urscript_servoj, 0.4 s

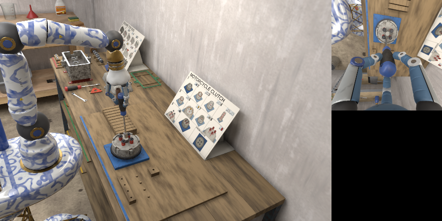R joints -1 -8 -11 111 -4 72 21, 391 -74 326, 9 -5 -99, 87 -49 10, 29, tips 0 -20 147, 20 13 150, -20 12 150. Torso joints 534. Base. Camera -36 -923 919, 51 66 -56, 82 -57 7
servoj([-0.0121, -0.1397, -0.1865, 1.9326, -0.0631, 1.2479, 0.3591])
rq_move(204)
set_thumb([0.000, -0.020, 0.147])
set_index([0.020, 0.013, 0.150])
set_middle([-0.020, 0.012, 0.150])
set_torso([0.534])
set_base([0.000, 0.000, 0.0000])

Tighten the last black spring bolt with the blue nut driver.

servoj([-0.0587, -0.1444, -0.2874, 1.9334, -0.0024, 1.2522, -0.4591])
rq_move(232)
set_thumb([0.000, -0.015, 0.146])
set_index([0.015, 0.010, 0.149])
set_middle([-0.014, 0.008, 0.148])
set_base([0.000, 0.000, 0.0001])
